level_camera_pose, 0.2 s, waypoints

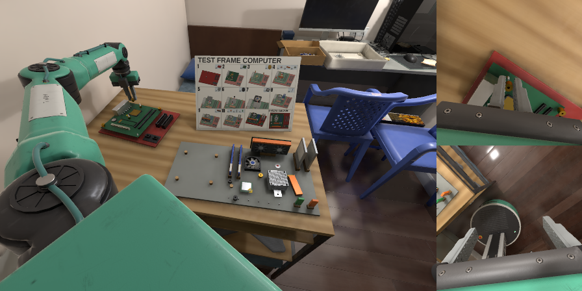R 430 292 65, 0 100 0, 77 0 -64, 110. L -413 512 789, 0 100 0, 99 0 10, 13. Base. Head 40 47. Camera 576, 0 73 68, 100 0 0
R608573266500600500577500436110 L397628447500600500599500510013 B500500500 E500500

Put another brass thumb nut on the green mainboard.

L397630447500600500599500510000
